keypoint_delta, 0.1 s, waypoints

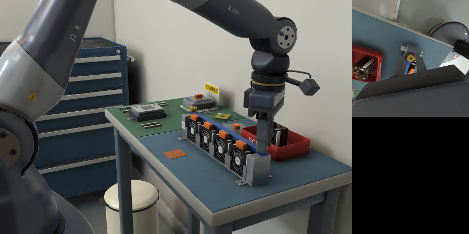R 184 293 684, 0 100 -1, -46 0 -89, 27. Base. Camera 382, 0 32 95, 100 0 0

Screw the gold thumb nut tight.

R500500501468501503532500494 B500500500
